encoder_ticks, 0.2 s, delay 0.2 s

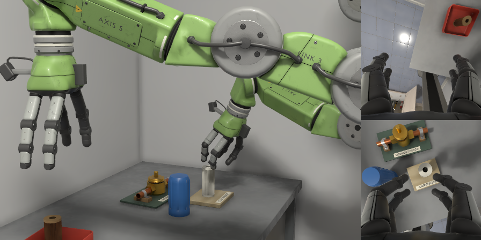R joints 32 -38 62 88 147 106 -123, 425 -409 988, 36 -22 -91, -54 -84 -1, 48, tips 18 -32 146, 18 32 147, -18 32 146, -18 -32 146. L joints -2 28 69 15 120 148 -148, 618 180 1144, 0 0 -100, 0 -100 0, 126, tips 18 74 147, 18 -74 147, -18 -74 147, -18 74 147. Torso joints 817. Base. Camera 297 887 1318, 17 -97 -17, -98 -17 0
2409,1620,2753,3052,3716,3252,653,48,18,-32,146,18,32,147,-18,32,146,-18,-32,146,2027,2367,2836,2224,3410,3734,359,126,18,74,147,18,-74,147,-18,-74,147,-18,74,147,817,0,0,2048

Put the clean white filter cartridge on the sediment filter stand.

2426,1620,2746,3052,3719,3241,650,48,18,-32,146,18,32,147,-18,31,146,-18,-32,146,2027,2367,2836,2224,3410,3734,359,126,18,74,147,18,-74,147,-18,-74,147,-18,74,147,817,0,0,2048
